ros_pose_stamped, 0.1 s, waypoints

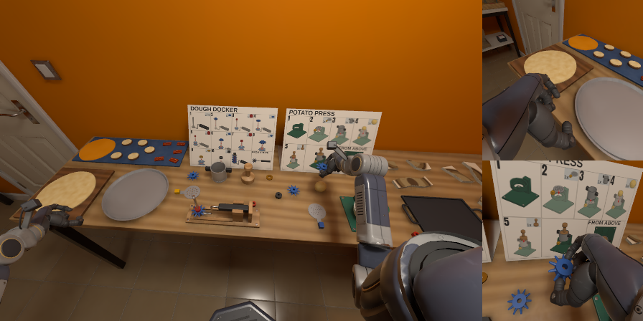R 523 -441 139, 29 30 -91, 72 -69 0, 22, tips 17 21 106, 16 73 108, 6 45 62, -10 42 56, -22 42 51. L 527 466 119, 45 -42 -79, -68 -74 0, 30, tips 16 -16 107, 16 -77 108, 6 -43 74, -10 -40 66, -21 -39 59. Base. Head -12 46. Camera 112 -17 694, 68 -15 -72, -21 -98 0
right_pose: {position: {x: 0.5226, y: -0.4415, z: 0.1394}, orientation: {x: -0.898, y: -0.384, z: -0.197, w: 0.082}}
right_gripper: {position: 0.0224}
right_thumb: {thumb_x: 0.0166, thumb_y: 0.0215, thumb_z: 0.1061}
right_index: {index_x: 0.0165, index_y: 0.0729, index_z: 0.1078}
right_middle: {middle_x: 0.0062, middle_y: 0.0448, middle_z: 0.0623}
right_ring: {ring_x: -0.0104, ring_y: 0.0422, ring_z: 0.0560}
right_little: {little_x: -0.0220, little_y: 0.0416, little_z: 0.0513}
left_pose: {position: {x: 0.5266, y: 0.4665, z: 0.1193}, orientation: {x: 0.880, y: -0.343, z: 0.305, w: 0.119}}
left_gripper: {position: 0.0296}
left_thumb: {thumb_x: 0.0162, thumb_y: -0.0158, thumb_z: 0.1073}
left_index: {index_x: 0.0161, index_y: -0.0774, index_z: 0.1078}
left_middle: {middle_x: 0.0062, middle_y: -0.0434, middle_z: 0.0740}
left_ring: {ring_x: -0.0098, ring_y: -0.0403, ring_z: 0.0658}
left_little: {little_x: -0.0214, little_y: -0.0392, little_z: 0.0592}
base: {forward: 0.0000, left: 0.0000, turn_left: 0.000}
head: {pan: -0.213, tilt: 0.798}

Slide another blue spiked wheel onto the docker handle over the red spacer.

right_pose: {position: {x: 0.5222, y: -0.4129, z: 0.1395}, orientation: {x: -0.885, y: -0.413, z: -0.194, w: 0.089}}
right_gripper: {position: 0.0077}
right_thumb: {thumb_x: 0.0165, thumb_y: 0.0282, thumb_z: 0.1045}
right_index: {index_x: 0.0174, index_y: 0.0661, index_z: 0.1052}
right_middle: {middle_x: 0.0062, middle_y: 0.0448, middle_z: 0.0622}
right_ring: {ring_x: -0.0106, ring_y: 0.0425, ring_z: 0.0557}
right_little: {little_x: -0.0213, little_y: 0.0407, little_z: 0.0522}
left_pose: {position: {x: 0.5267, y: 0.4661, z: 0.1196}, orientation: {x: 0.881, y: -0.344, z: 0.304, w: 0.118}}
left_gripper: {position: 0.0300}
left_thumb: {thumb_x: 0.0155, thumb_y: -0.0160, thumb_z: 0.1073}
left_index: {index_x: 0.0166, index_y: -0.0772, index_z: 0.1078}
left_middle: {middle_x: 0.0062, middle_y: -0.0434, middle_z: 0.0741}
left_ring: {ring_x: -0.0098, ring_y: -0.0404, ring_z: 0.0656}
left_little: {little_x: -0.0210, little_y: -0.0394, little_z: 0.0593}
base: {forward: 0.0000, left: 0.0003, turn_left: 0.000}
head: {pan: -0.208, tilt: 0.798}
